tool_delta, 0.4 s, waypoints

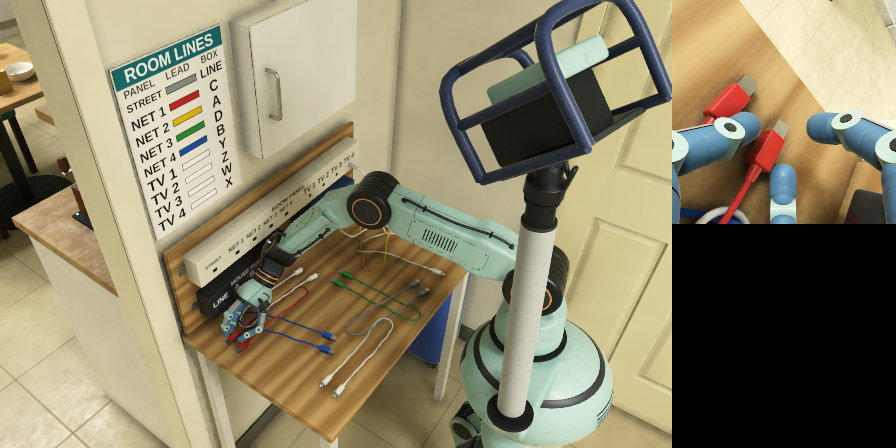R -275 1172 952, -51 64 -57, -86 -34 39, 34, tips 0 -25 147, 21 12 146, -22 12 146. Base. Camera 1200, 0 64 76, 100 1 0

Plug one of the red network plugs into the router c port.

R491502505500500500501t500500500i501501500m500500500 B500500500
